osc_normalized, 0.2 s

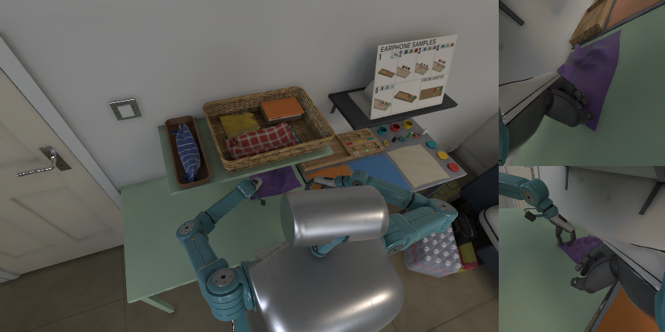R 386 -232 121, -16 48 -86, 93 37 3, 15, tips 15 32 125, 21 62 125, 4 62 126. L 529 -29 15, 2 -2 -100, -74 67 -3, 15, tips 15 -32 125, 21 -62 125, 4 -63 125. Base. Camera -12 260 1095, 53 -24 -81, -33 -94 6

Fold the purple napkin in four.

[0.000, 0.000, 0.000, 0.000, 0.000, 0.000, 0.68, 0.000, 0.000, 0.000, 0.000, 0.000, 0.000, 0.000, 0.000, 0.000, -0.072, 0.087, -0.002, 0.000, 0.000, 0.000, 0.56, 0.000, 0.000, 0.000, 0.000, 0.000, 0.000, 0.000, 0.000, 0.000, 0.000, 0.000, 0.000]
